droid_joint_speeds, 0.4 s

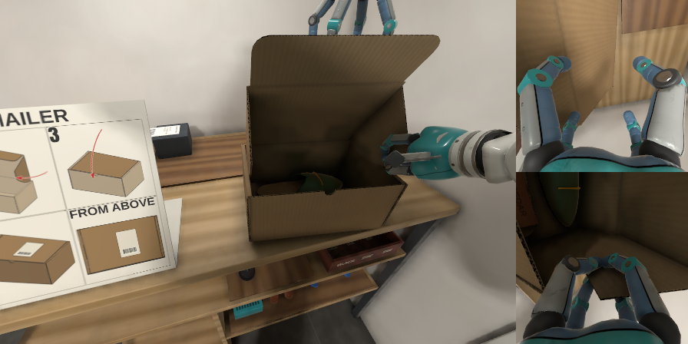R joints 25 17 -31 99 17 -49 57, 561 -71 962, 74 46 -49, 67 -41 62, 2, tips 0 -9 122, 9 0 122, 0 7 122, -7 0 123. L joints 95 21 -72 55 -92 94 127, 571 61 1126, 9 5 -99, 25 97 7, 99, tips 0 56 124, 56 0 123, 0 -56 123, -55 0 123. Torso joints 544. Base. Head 24 36. Camera 156 36 1154, 74 33 -59, 41 -91 0

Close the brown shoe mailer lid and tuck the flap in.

[0.00, 0.00, 0.00, 0.00, 0.00, 0.00, 0.00, 1.00, 0.000, 0.000, 0.000, 0.000, 0.003, 0.000, 0.000, 0.000, 0.000, 0.000, 0.003, 0.000, 0.20, -0.27, 0.03, -0.38, 0.04, 0.09, -0.05, 0.21, 0.000, 0.000, 0.000, 0.000, 0.000, 0.000, 0.000, 0.000, 0.000, 0.000, 0.000, 0.000, 0.000, 0.000, 0.000, 0.000, 0.00, 0.00]
